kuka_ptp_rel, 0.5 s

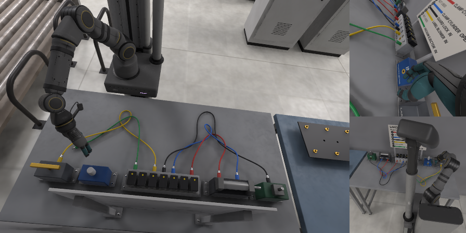R joints 44 34 36 91 19 39 -80, 562 -60 106, 9 -8 -99, 68 74 0, 29, tips 12 19 104, 20 60 105, 5 61 105. Torso joints 538. Base. Camera 805 241 825, -52 6 -85, -6 99 11

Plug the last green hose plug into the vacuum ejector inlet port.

PTP_REL {A1 2.79, A2 2.49, A3 -1.80, A4 2.92, A5 1.49, A6 -7.01, A7 -0.22}
GRIP(28.9)
